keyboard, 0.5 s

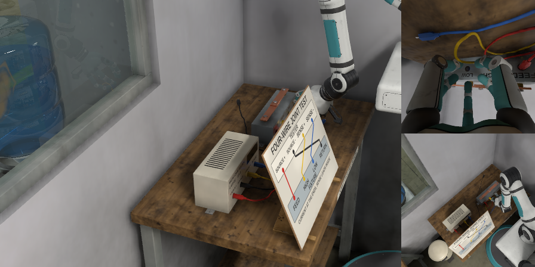R 317 995 1788, -42 74 53, -87 -50 2, 43, tips 0 -29 147, 31 -8 147, 18 24 146, -17 24 147, -28 -9 146. Base. Camera 1069, -2 51 86, 100 5 0

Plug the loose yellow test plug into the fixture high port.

> d29 r9 w18 i2 e19 l1 x1 index -1 -1 0
